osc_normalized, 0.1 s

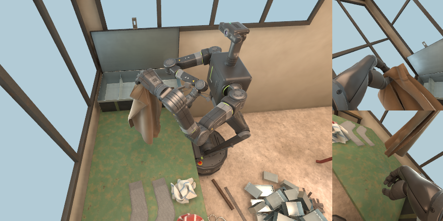R 285 112 978, 16 7 -98, 89 42 18, 10, tips 15 34 125, 21 59 126, 4 60 125, -12 60 122, -28 62 109. L 520 249 1409, 42 -63 -65, -37 54 -76, 4, tips 15 -37 124, 22 -55 127, 10 -56 128, -13 -48 122, -27 -49 109. Base. Camera 489 870 1933, -7 -64 -77, -99 11 0

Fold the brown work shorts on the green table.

[0.000, 0.000, 0.000, 0.000, 0.000, 0.000, 0.78, 0.000, 0.000, 0.000, 0.000, 0.000, 0.000, 0.000, 0.000, 0.000, 0.000, 0.000, 0.000, 0.000, 0.000, 0.000, 0.027, -0.030, 0.019, -0.005, -0.008, 0.050, 1.00, 0.000, 0.000, 0.000, 0.000, 0.000, 0.000, 0.000, 0.000, 0.000, 0.000, 0.000, 0.000, 0.000, 0.000, 0.000, 0.000, 0.000, 0.000]
